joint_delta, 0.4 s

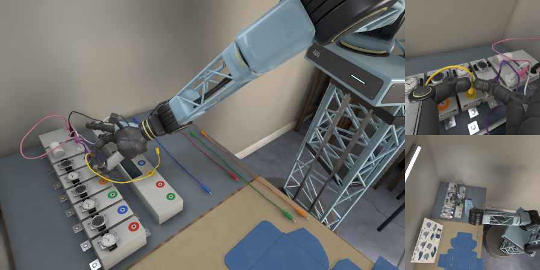R joints -40 79 -40 99 1 -47 134, 926 110 101, 89 7 -46, 9 -100 3, 3, tips 0 -15 158, 30 125 157, 0 11 161, -30 125 157. Torso joints 694. Base. Camera 756 662 612, -22 -76 -61, -97 21 9

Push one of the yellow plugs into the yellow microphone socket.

R505512506489508499495497t500520485i500490508m500467475r500489509 B500500500
